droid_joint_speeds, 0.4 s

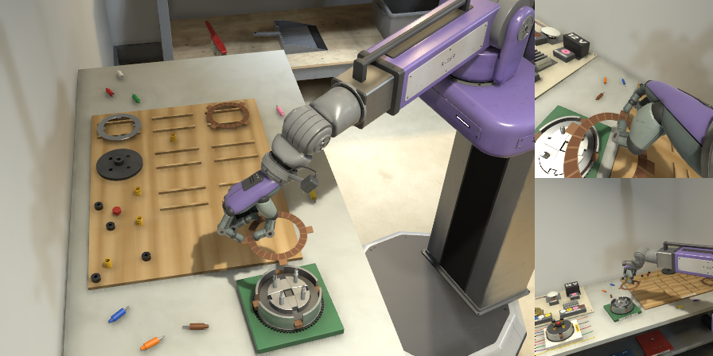R joints -18 88 60 -15 -52 44, 685 194 991, 6 20 -98, 96 -27 0, 1, tips 18 31 105, 19 63 105, 7 33 70, -8 29 64, -17 31 56. Torso joints 705. Base. Camera 997 916 1847, -32 -67 -67, -90 43 0

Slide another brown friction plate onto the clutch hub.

[-0.20, -0.11, 0.065, -0.15, 0.06, 0.25, 1.00, 0.000, 0.000, 0.000, 0.000, 0.000, 0.000, 0.000, 0.000, 0.000, 0.000, 0.000, 0.000, 0.000, 0.000, 0.000, 0.000, 0.000, 0.000, 0.000]
